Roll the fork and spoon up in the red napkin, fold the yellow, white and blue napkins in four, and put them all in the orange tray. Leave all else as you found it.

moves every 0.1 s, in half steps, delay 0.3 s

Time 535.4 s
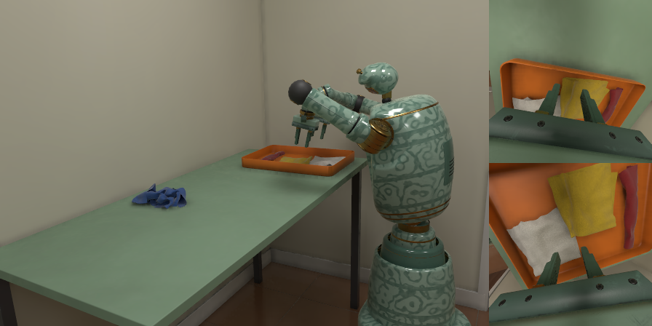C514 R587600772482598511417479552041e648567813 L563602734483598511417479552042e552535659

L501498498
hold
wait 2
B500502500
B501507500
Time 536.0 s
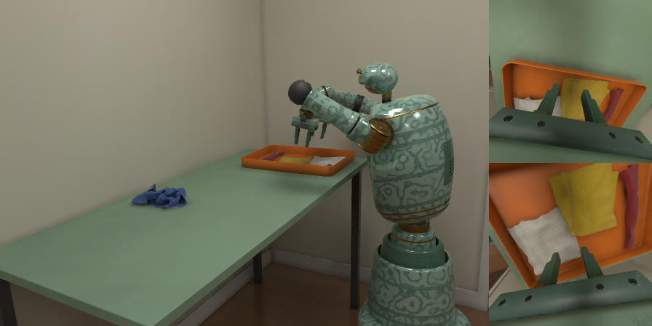C514 R587601773482598511417479552041e648567813 L563602734483598511417479552043e552535659

B502515500
L499500497 B502523500
L499500497500500500500 B503531500
B504538500
B505546500
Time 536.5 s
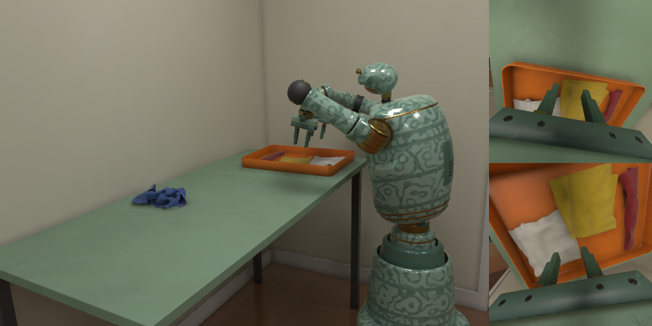C514 R584601770482598511417479552041e644567809 L560602731483598511417479552043e549535655

B505552500
B506558500
B507561500
B507565500
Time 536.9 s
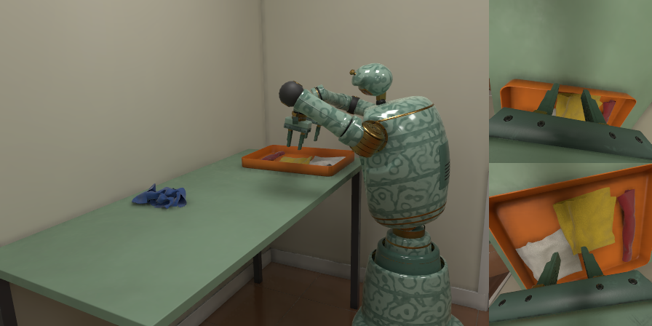C514 R572601754482598511417479552041e633567794 L547602716483598511417479552043e537535640

B507569500
B507573501
B508574501
B508573500
